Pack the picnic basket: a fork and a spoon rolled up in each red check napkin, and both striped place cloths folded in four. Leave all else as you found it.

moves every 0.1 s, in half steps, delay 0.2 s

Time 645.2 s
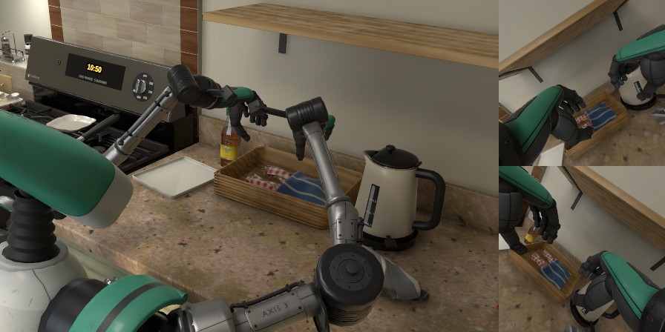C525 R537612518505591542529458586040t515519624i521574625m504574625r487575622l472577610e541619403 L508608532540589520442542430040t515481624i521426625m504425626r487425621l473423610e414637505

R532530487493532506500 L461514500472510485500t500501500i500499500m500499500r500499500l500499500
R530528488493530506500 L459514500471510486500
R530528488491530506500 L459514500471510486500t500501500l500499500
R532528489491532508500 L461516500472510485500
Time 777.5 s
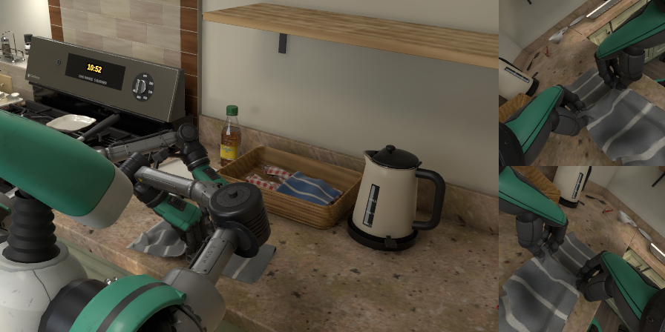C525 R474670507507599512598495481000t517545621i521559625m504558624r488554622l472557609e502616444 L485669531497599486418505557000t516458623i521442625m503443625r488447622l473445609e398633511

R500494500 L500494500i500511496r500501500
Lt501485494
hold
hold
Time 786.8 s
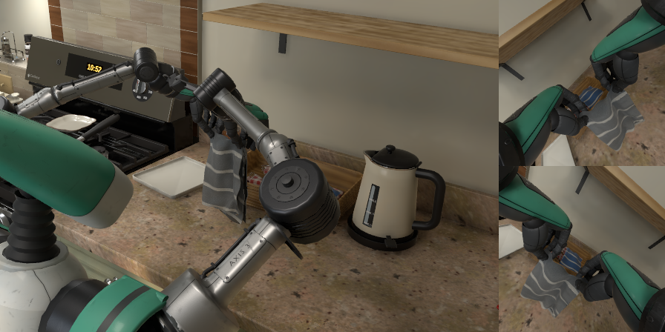C525 R502612519505597526552476582000t518546621i521560625m504558623r488554622l472557609e523590411 L485612536524597506418524448000t515458623i522443625m504444625r488448622l473447609e375603506

R514496507502482498500 L502494498504480497500
R511496506502484498500 L500496498502484498500
R509496504502488500500 L500498498502488498500
R505496503502492500500 L498498498502492500500
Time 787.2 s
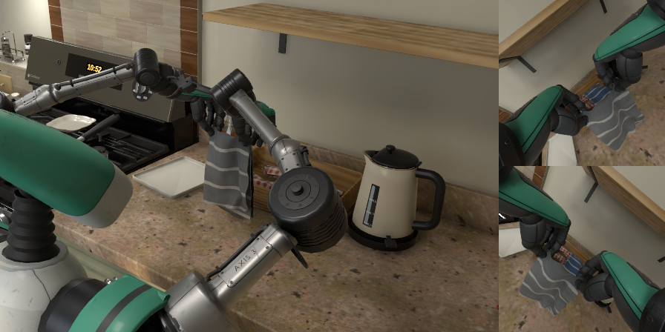C525 R505611521503596527539474588000t518546621i521560625m504558623r488554622l472557609e526592410 L485611536525596511428526436000t515458623i522443625m504444625r488448622l473447609e375600505

R502498502502494500500
L500498500500498500500
hold
hold
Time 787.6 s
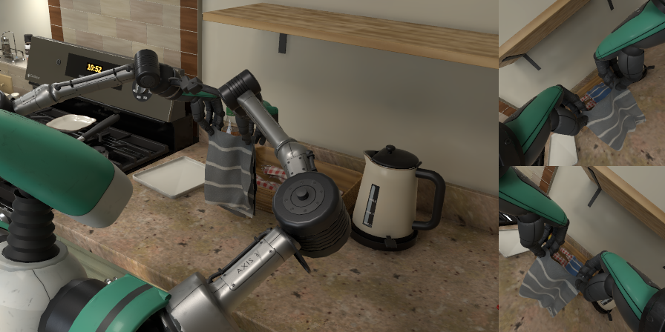C525 R506611522502596528534473590000t518546621i521560625m504558623r488554622l472557609e528594409 L485611536525596513431527433000t515457623i522443625m504444625r488448622l473447609e375599504

hold
hold
hold
hold
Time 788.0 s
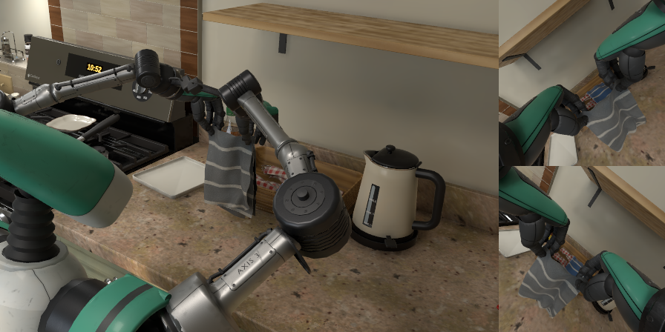C525 R506611522502596528534473590000t518546621i521560625m504558623r488554622l472557609e528594409 L485611536525596513431527433000t515457623i522443625m504444625r488448622l473447609e375599504

hold
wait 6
B501501500
B507506500
B515512500
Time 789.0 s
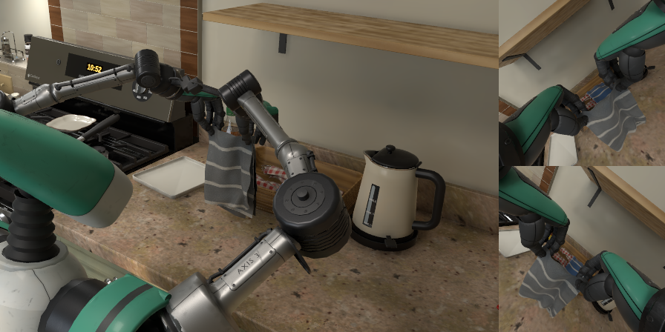C525 R506611522502596528534473590000t518546621i521560625m504558623r488554622l472557609e528594409 L485611536525596513431527433000t515457623i522443625m504444625r488448622l473447609e375599504

B522517500
B527521500
B531525500
B533526500
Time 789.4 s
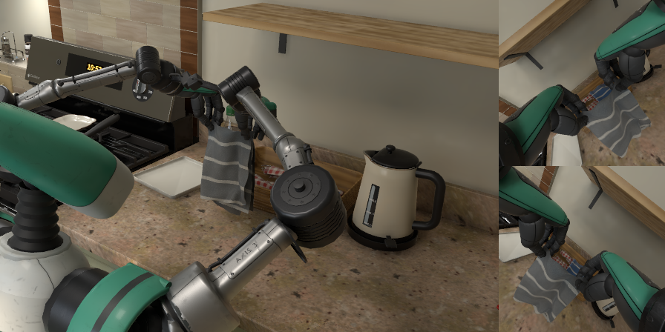C525 R505611530502596528534473590000t518546621i521560625m504558623r488554622l472557609e527594416 L484610544525596513431527433000t515457623i522443625m504444625r488448622l473447609e375599511

B532525500
B529523500
B525519499
B518514500
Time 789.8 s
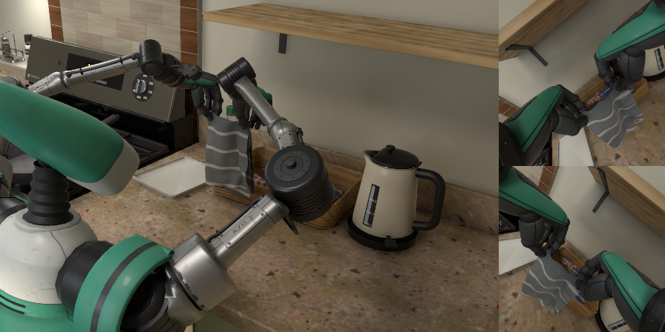C525 R503611550502596528534473590000t518546621i521560625m504558623r488554622l472557609e525594437 L482611564525596513431527433000t515457623i522443625m504444625r488448622l473447609e373599532

R501496494500500500500 B510508500
hold
hold
hold
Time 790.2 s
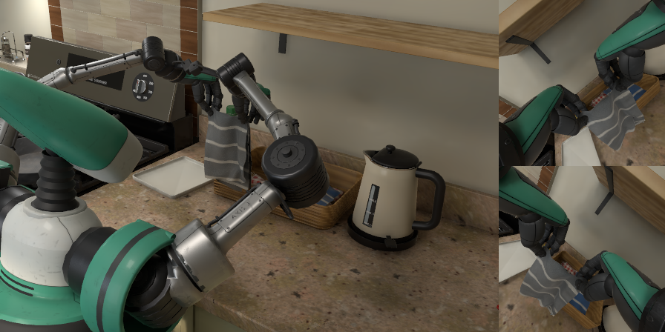C525 R503611557502596527534474590000t518546621i521560625m504558623r488554622l472557609e525594443 L482611571525596513431527433000t515457623i522443625m504444625r488448622l473447609e372599539

hold
hold
hold
hold
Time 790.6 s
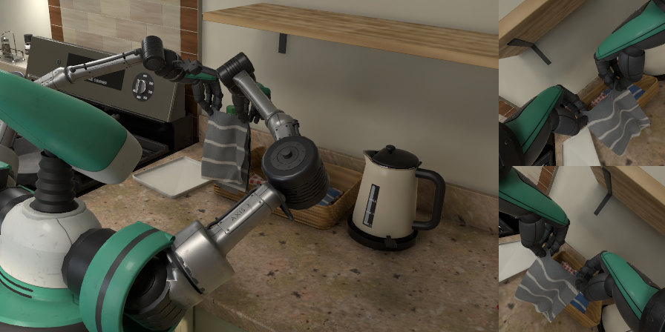C525 R503611556502596528534473590000t518546621i521560625m504558623r488554622l472557609e525594443 L482611570525596513431527433000t515457623i522443625m504444625r488448622l473447609e372599539

hold
hold
hold
hold
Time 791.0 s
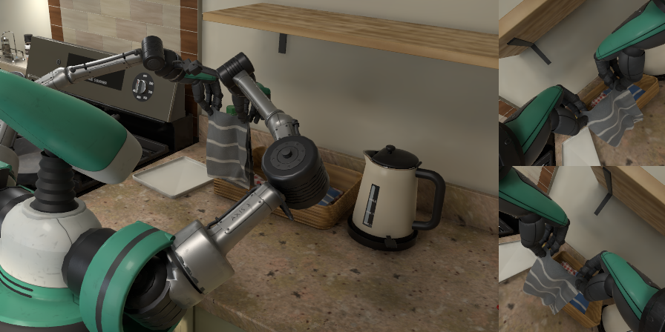C525 R503611556502596528534473590000t518546621i521560625m504558623r488554622l472557609e525594443 L482610570525596513431527433000t515457623i522443625m504444625r488448622l473447609e372599539

hold
R500496498 L500496498
Re500508502 Le502508502
Re499514504 Le505514503
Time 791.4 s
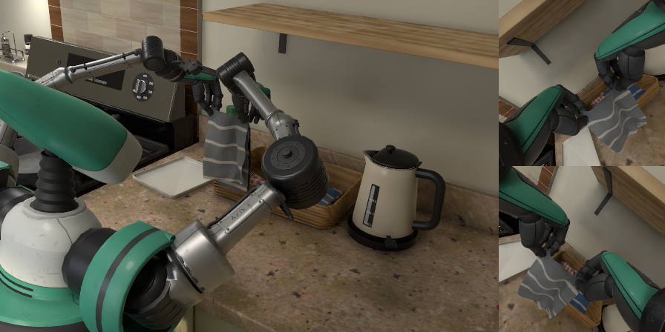C525 R503611556502596528534473590000t518546621i521560625m504558623r488554622l472557609e525594443 L482611570525596513431527433000t515457623i522443625m504444625r488448622l473447609e372599539

R500500500e499520506 Le507520503
Re498522509 L500494500e509522502
R498496500e498528511 Le511526504
Re499532513 L500494498e513530505
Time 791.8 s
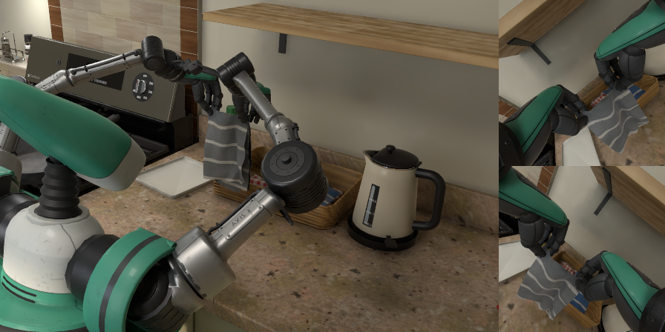C525 R503611556502596528534473590000t518546621i521560625m504558623r488554622l472557609e525597444 L482611570525596513431527433000t515457623i522443625m504444625r488448622l473447609e373602539

Re499532513 Le515532505
Re497532513 Le515532505
Re497534515 L500496500e517532505
Re495534515 L500496500e517532505
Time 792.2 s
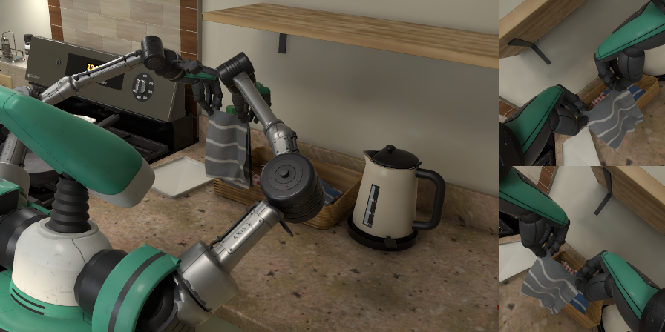C525 R503611556502596528534473590000t518546621i521560625m504558623r488554622l472557609e524603447 L482610570525596513431527433000t515457623i522443625m504444625r488448622l473447609e376608540

Re495532515 L500500500e517530505
R500498500e495528513 Le515526503
R500498500e494522511 L500498500e515522501
Re496518509 Le511518502
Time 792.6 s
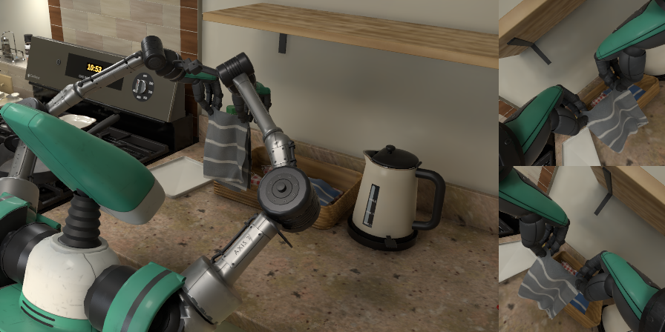C525 R503611556502596528534474590000t518546621i521560625m504558623r488554622l472557609e524610450 L482611570525596513431527433000t515457623i522443625m504444625r488448622l473447609e380615541

R500500500 L500500500
hold
R500500498
hold
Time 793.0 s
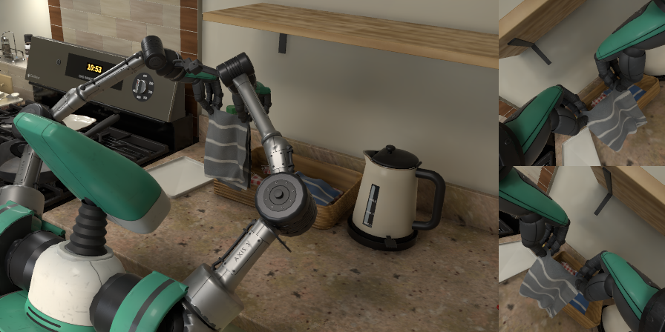C525 R503611556502596528534473590000t518546621i521560625m504558623r488554622l472557609e523614452 L482610570525596513431527433000t515457623i522443625m504444625r488448622l473447609e382619542

hold
hold
hold
hold
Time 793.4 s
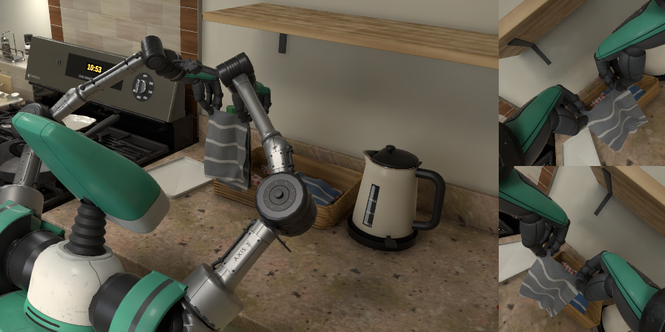C525 R503611556502596528534473590000t518546621i521560625m504558623r488554622l472557609e523614452 L482610570525596513431527433000t515457623i522443625m504444625r488448622l473447609e382618542

hold
hold
hold
hold
hold
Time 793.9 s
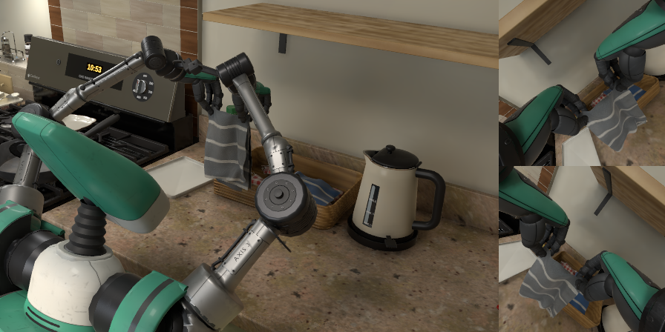C525 R503611556502596528534473590000t518546621i521560625m504558623r488554622l472557609e523614452 L482610570525596513431527433000t515457623i522443625m504444625r488448622l473447609e382618542

hold
hold
hold
hold
hold
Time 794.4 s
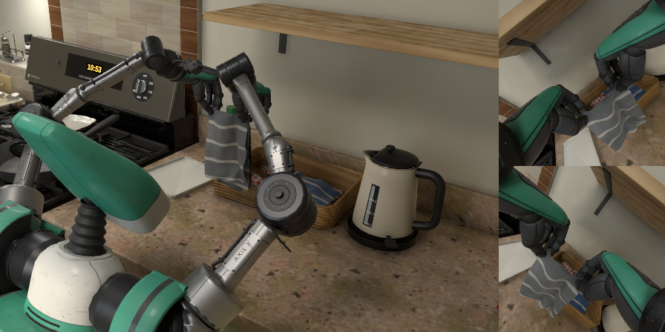C525 R503611556502596528534473590000t518546621i521560625m504558623r488554622l472557609e523614452 L482611570525596513431527433000t515457623i522443625m504444625r488448622l473447609e382619542

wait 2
R500500502 L500500502
R503500505502500500500 L503500504502500500500
R508500511504500497500 L508500509504500497500
R515498513505500497500 L513498516505500495500
R519498521509500496500 L519498523507500494500
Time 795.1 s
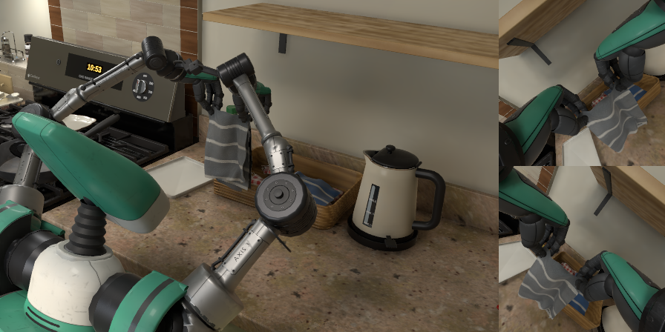C525 R503611557502596529534473590000t518546621i521560625m504558623r488554622l472557609e523614452 L483611571525596514431528433000t515457623i522443625m504444625r488448622l473447609e382619542

R524500526511500496500 L524498526509500494500
R529500531511498494500 L527498531511500492500
R534498536513498493500 L530498537512502489500
R532498538515498493500 L532498538512502489500
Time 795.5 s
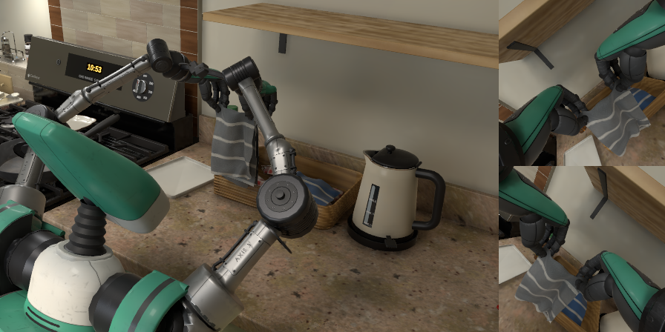C525 R508611562505594535533466588000t518546621i521560626m504558623r488554622l472557609e523615453 L487610576529594519432534435000t515457623i522443625m504444625r488448622l473447609e384620542

R533498540515500493500 L534498538512500489500
R535498540517500492500 L535498540514500489500
R535500540517498492500 L535498540514502489500
R534498538515498493500 L535500540514502489500
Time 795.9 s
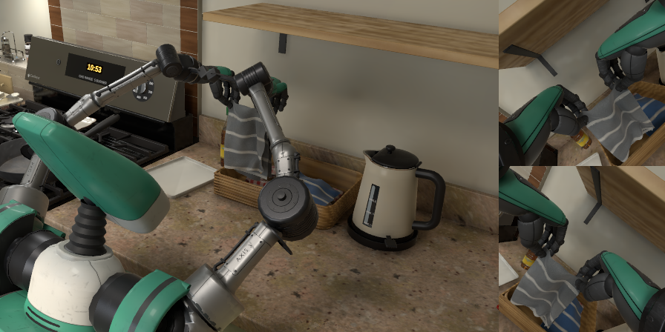C525 R516610570510590544530456584000t518546621i521560626m504558623r488554622l472557609e524618456 L495610584536589526435544438000t515457623i522443625m504444625r488448622l473447609e388622544

R535498540515500493500 L533498540514500489500
R534498538515500493500 L532500538512500489500e522508499
R532500536515500493500 L530500537512500489500e520506498
R530502535515500493500 L530502535512500489500
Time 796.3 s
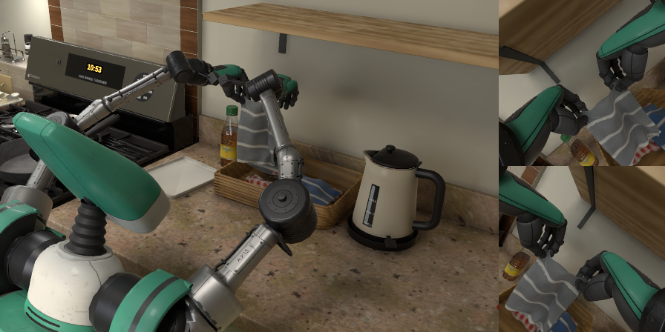C525 R524610579514584553527445579000t518546621i521560626m504558623r488554622l472557609e524621459 L502609593543584534438555444000t515457623i522442625m504444625r488448622l473447609e394624545

R527502533513500493500 L527500533512500489500
R525504532511500494500 L525506532511500492500
R523506530511500494500 L523508530509500494500
R522508528511500494500 L520508529509500494500
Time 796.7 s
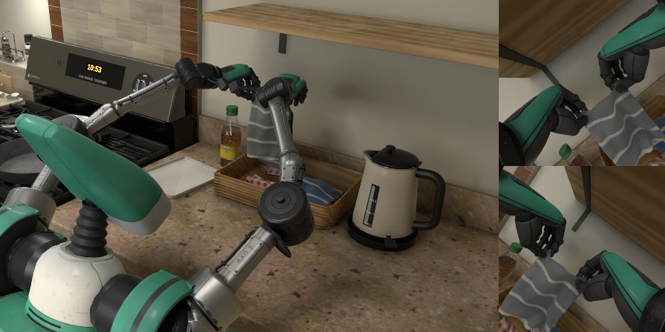C525 R530610587518578560523437574000t518546621i521560626m504558623r488554622l472557609e524625463 L509609601549577541442563449000t515457623i522442625m504444625r488448622l473447609e398626545

R520510527509500496500 L520508527509500494500
R519508525509500496500 L517510525509500494500
R517508525509500494500 L517510525507500494500
R517508525509500494500 L518510527507500494500
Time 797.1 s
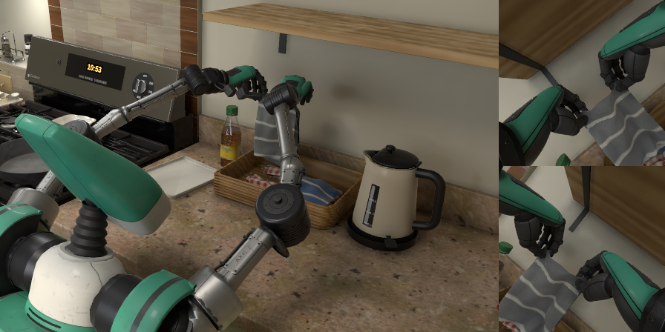C525 R535612593521573565521431570000t518546621i521560626m504558623r488554622l472557609e523628466 L514611607552573545444569453000t515457623i522442625m504444625r488448622l473447609e403629545

R519508525507500494500 L519508525509500494500
R519510525507500494500 L519510525509500494500
R519508525509500496500 L520510527509500494500
R517510525509500496500 L518510527507500494500
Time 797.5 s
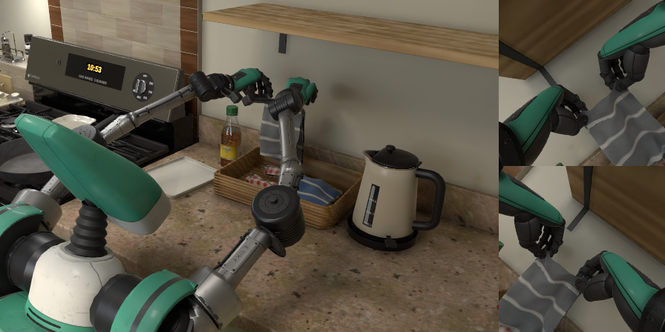C525 R539614599523568569518427566000t518546621i521560626m504558623r488554622l472557609e521631470 L518613613554568549447573457000t515457623i522442625m504444625r488448622l473447609e408632545

R517508525509500494500 L517508525507500494500
R515506523507500494500 L517506521507500494500
R514504520507500496500 L514504520507500496500
R511502514505500497500 L511504516505498497500
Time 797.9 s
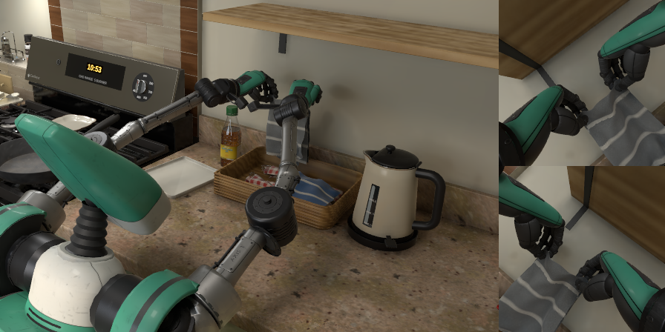C525 R543616604526563573515423561000t518546621i521560626m504558623r488554622l472557609e518634475 L522615619557563552450577461000t515457623i522442625m504444625r488448622l473447609e414636543

R508504511504500497500 L508504511504498497500
R506500509 L506500507504500497500
R503500505502500500500 L503500505
R500500502502500500500
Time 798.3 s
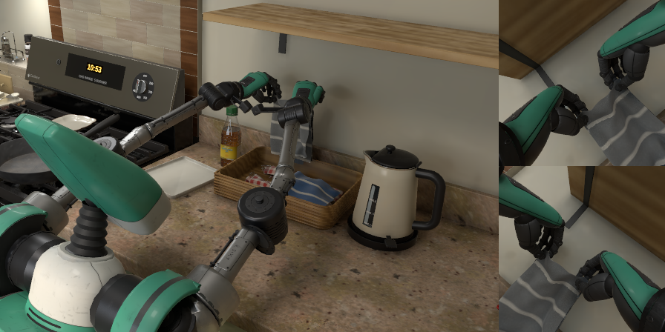C525 R546617608527560575513420559000t518546621i521560626m504558623r488554622l472557609e514636479 L525616622558560555452580464000t515457623i522442625m504444625r488448622l473447609e420638541

hold
hold
hold
hold
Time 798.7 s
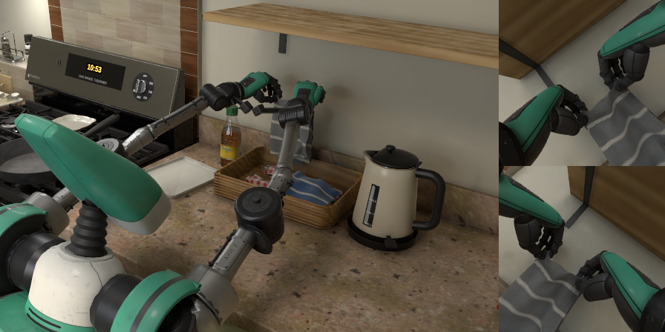C525 R546617608527560576513420558000t518546621i521560626m504558623r488554622l472557609e513637480 L525617622558560555452580464000t515457623i522442625m504444625r488448622l473447609e422638540

hold
R500498500
R500498502 L498498500
hold
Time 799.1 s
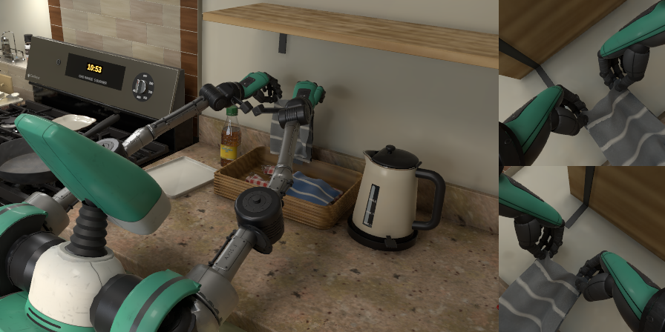C525 R546617608527560576513420558000t518546621i521560626m504558623r488554622l472557609e513637480 L525617622558560555452580464000t515457623i522442625m504444625r488448622l473447609e422638540

hold
hold
hold
L500498500
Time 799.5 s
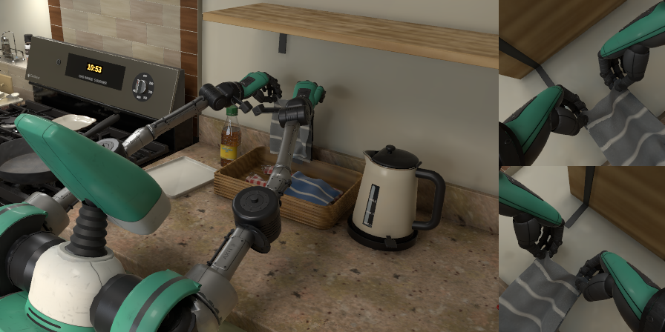C525 R546617609527560576513420558000t518546621i521560626m504558623r488554622l472557609e511637481 L525616623558560555452580464000t515457623i522442625m504444625r488448622l473447609e422638540

hold
hold
hold
hold
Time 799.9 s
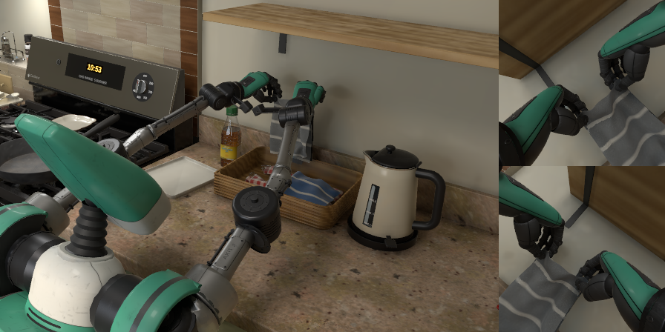C525 R546617609527560576513420558000t518546621i521560626m504558623r488554622l472557609e511637481 L525616623558560555452580464000t515457623i522442625m504444625r488448622l473447609e423638539

hold
hold
R498500498 L500502498
R498504498 L500504498
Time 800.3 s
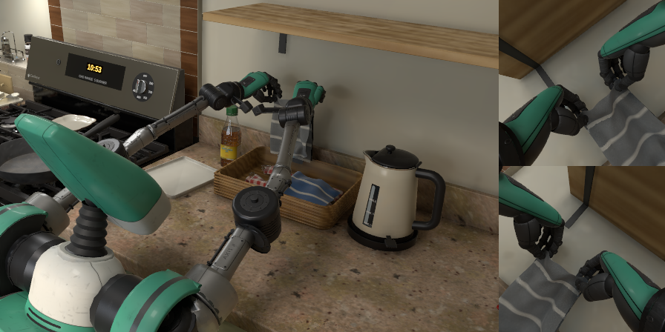C525 R546617609527560576513420558000t518546621i521560626m504558623r488554622l472557609e511637481 L525616623558560555452580464000t515457623i522442625m504444625r488448622l473447609e423638539

R499508496 L497508496
R499514494 L497512495
R497518495498500500500 L497518495
R497520495 L495520495498500502500e474496512
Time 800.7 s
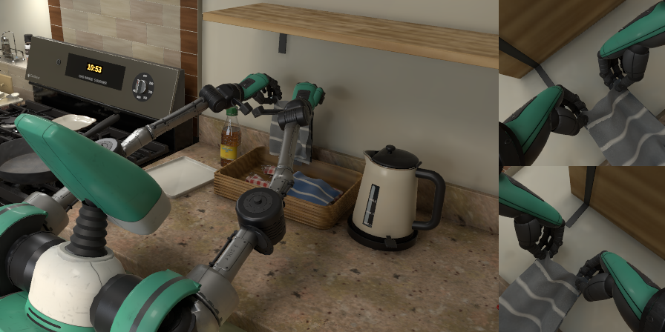C525 R546618608527560576513420558000t518546621i521560626m504558623r488554622l472557609e513637480 L525618622558560555452580464000t515457623i522442625m504444625r488448622l473447609e421638541

R497522495 L495522495
R496522493498500502500 L494520493
R494520491 L494520491498500500500
R492518489e521494481 L494518489
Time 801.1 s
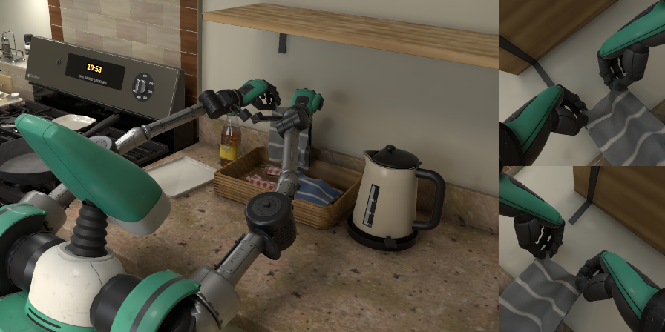C525 R545623607527560575513420559000t518546621i521560626m504558623r488554622l472557609e518638477 L524622621558560555451579464000t515457623i522442625m504444625r488448622l473447609e416638544

R493516487496500501500e517492482 L491514487496500503500
R491514486495500503500 L490512484
R490512484 L490512482496502503500
R490514482496500503500 L489514484495500503500
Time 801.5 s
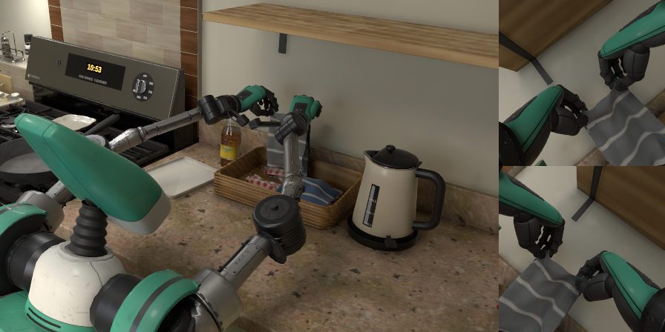C525 R544627605526562574515422560000t518546621i521560626m504558623r488554622l472557609e522637473 L523626619557562554451578462000t515457623i522442625m504444625r488448622l473447609e411639546

R490512484495500503500 L489512484495500503500
R488510482495500503500 L490510482495500503500
R488512482495498503500 L488510482495500503500
R488512482495498503500 L488512482495502503500
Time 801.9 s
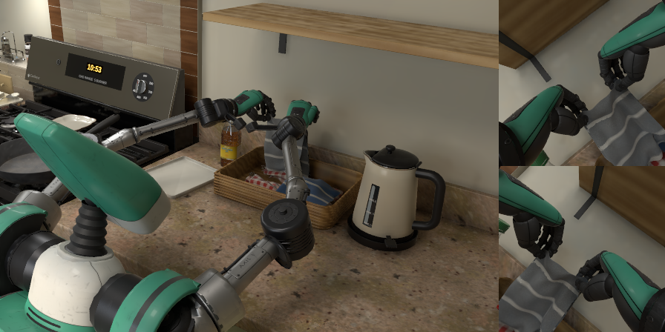C525 R542630602525565572516424563000t518546621i521560626m504558623r488554622l472557609e526637470 L520629616556565552449576460000t515457623i522442625m504444625r488448622l473447609e406639548

R488514482495500503500 L489514484495500503500
R489514484495500503500 L490514482495500503500
R490512484495500503500 L488512482495500503500
R490512482495500503500 L488512482495500503500
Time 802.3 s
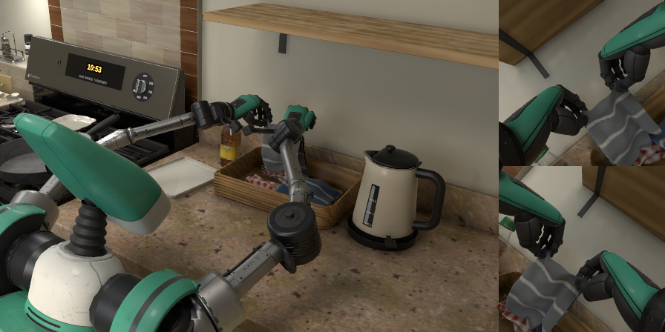C525 R539633598523568570518427566000t518546621i521560626m504558623r488554622l472557609e529637466 L518632612554568549447573457000t515457623i522443625m504444625r488448622l473447609e402639550

R488512482495500503500 L488512482495500505500
R488514482495500503500 L490512482495502505500
R490512484495500503500 L490512484495500503500
R491510487495500503500 L491510487496500503500
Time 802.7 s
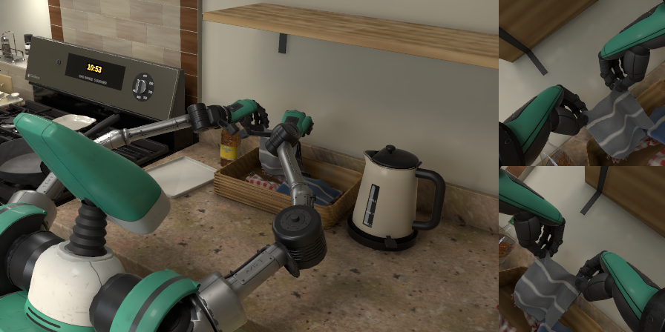C525 R537636595522571567520429568000t518546621i521560626m504558623r488554622l472557609e531637463 L516635608552571547445570454000t515457623i522443625m504444625r488448622l473447609e398640551

R494506491 L494508491496500503500
R494504493 L496504493
R497502496
hold
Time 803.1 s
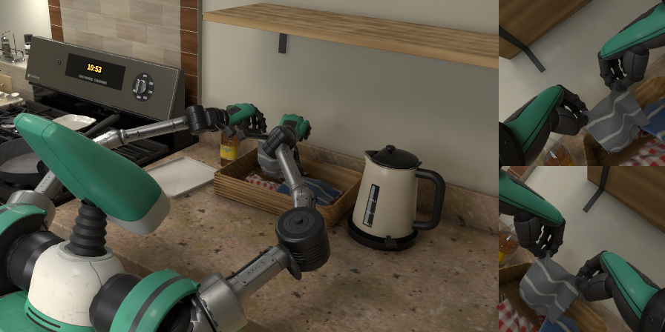C525 R535638592521573565521432570000t518546621i521560626m504558623r488554622l472557609e533637461 L514638606551573545444568452000t515457623i522443625m504444625r488448622l473447609e395640551

hold
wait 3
R500500498498500502500 L498500498
R497502496 L497502496498500500500
R496506493496500501500 L494506493496500501500
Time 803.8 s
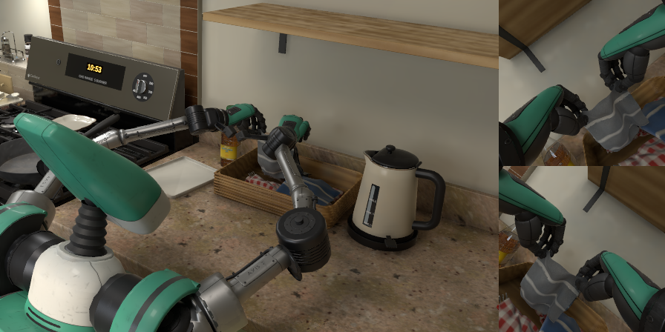C525 R535638592520573565521432570000t518546621i521560626m504558623r488554622l472557609e533637461 L514638606551574545444568452000t515457623i522443625m504444625r488448622l473447609e395640551

R494510489496500503500 L494510489496500503500
R491512486495500503500 L491514487495500505500e490494500
R491514486493500504500 L491514486493500506500e487494499
R491516486493500504500 L490514484493500504500e488496500
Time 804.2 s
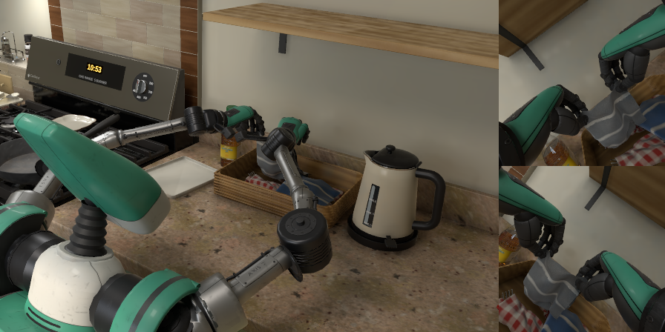C525 R534640590519575563522434572000t518546621i521560626m504558623r488554622l472557609e534637460 L513640604550575543443566451000t515457623i522443625m504444625r488448622l473447609e394640552

R490514484493500506500 L490514484493500504500
R490516484493500506500 L491516486493500506500
R493514485493500504500 L491514486493500506500
R491516486493500504500 L491516486493500506500
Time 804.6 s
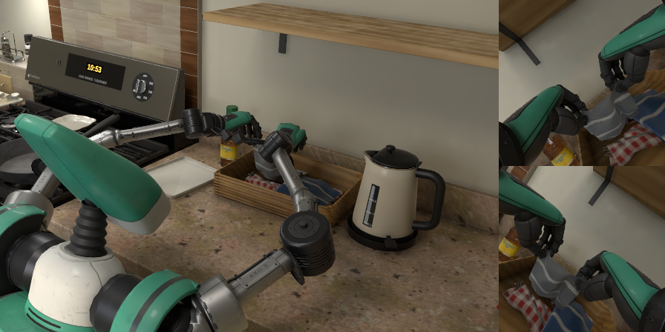C525 R532644587516579559524439575000t518546621i521560626m504558623r488554622l472557609e535637458 L511643601548579539441561447000t515457623i522443625m504444625r488448622l473447609e392639552

R491516486493500506500 L491516486493500504500
R491516487493500506500 L491516487493500504500
R492516489493500504500 L491516487493502506500
R494516489493500504500 L494516489493502506500
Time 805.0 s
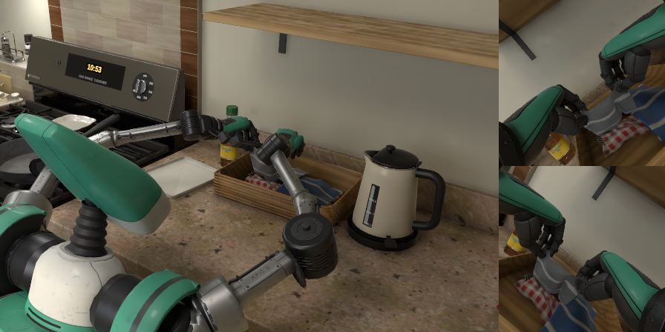C525 R530648584514582555526443578000t518546621i521560626m504558623r488554622l472557609e536637456 L509647598545582535439557444000t515457623i522443625m504444625r488448622l473447609e390639552

R493516487493500504500 L494516489493500506500
R493516487493500506500 L493516487493500506500
R494516489493500506500 L493516487493500504500
R492516489493500504500 L492516489493500504500
